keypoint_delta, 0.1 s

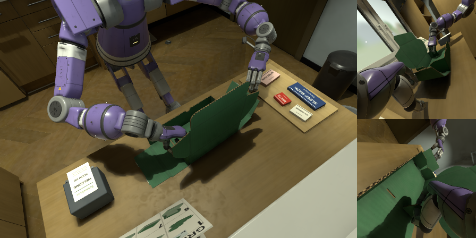R -51 684 374, 25 91 -35, 83 -2 55, 0, tips 17 36 106, 20 50 106, 7 45 63, -10 43 56. L 239 642 642, -15 91 -38, 33 41 85, 52, tips 15 -14 124, 21 -80 125, 4 -81 126, -12 -81 122. Base. Camera 722, -7 79 60, 100 9 0

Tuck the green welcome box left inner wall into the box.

R500504498499500501499500501t503520487i504482485m500500501r500500500 L481494477491496488486495502t500500500r500500500 B500500500
